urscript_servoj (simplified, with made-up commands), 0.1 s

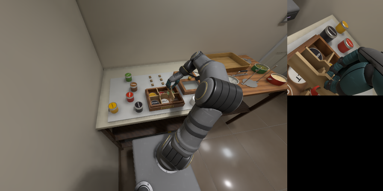R joints 52 21 25 89 25 90 -120, 412 -110 128, 1 2 -100, 1 100 2, 2, tips 13 33 104, 20 47 105, 5 47 105. Torso joints 461. Base. Camera 14 145 587, 62 -11 -78, -18 -98 0
servoj([0.9034, 0.3641, 0.4438, 1.5499, 0.4434, 1.5725, -2.0914])
rq_move(249)
set_thumb([0.013, 0.033, 0.104])
set_index([0.020, 0.047, 0.105])
set_middle([0.005, 0.047, 0.105])
set_torso([0.461])
set_base([0.000, 0.000, 0.0000])

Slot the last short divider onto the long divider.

servoj([0.9011, 0.3719, 0.4429, 1.5581, 0.4355, 1.5662, -2.1002])
rq_move(255)
set_thumb([0.014, 0.041, 0.101])
set_index([0.019, 0.044, 0.104])
set_middle([0.005, 0.044, 0.104])
set_base([0.000, 0.000, 0.0001])
